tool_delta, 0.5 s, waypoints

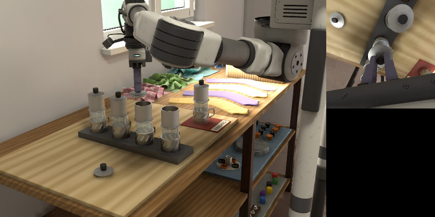R -84 321 1115, 0 100 0, -10 0 100, 16. Base. Camera 540, -1 33 94, 100 2 0

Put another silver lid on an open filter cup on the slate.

R487499530500500500512
